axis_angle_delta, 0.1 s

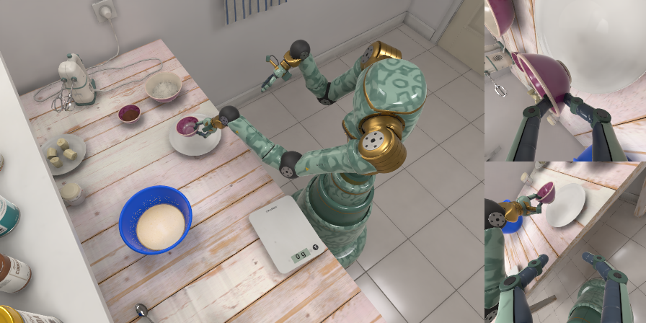R 395 -122 184, 59 45 -67, 10 -86 -50, 36, tips 0 -24 96, 0 23 97. L 599 50 96, 70 -1 -71, -62 46 -63, 0, tips 0 2 94, 0 -5 97. Camera 307 690 1049, 10 -50 -86, -98 -20 0

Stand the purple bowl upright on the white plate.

right position: 0.0 0.0 0.0; gripper: 3.6; thumb: 0.0 0.1 0.0; index: 0.0 0.0 0.0
left position: 0.3 -1.7 -1.2; rotation: 0.94 0.00 -0.34 5.8; thumb: 0.0 -2.2 -1.7; index: 0.0 3.7 -4.8
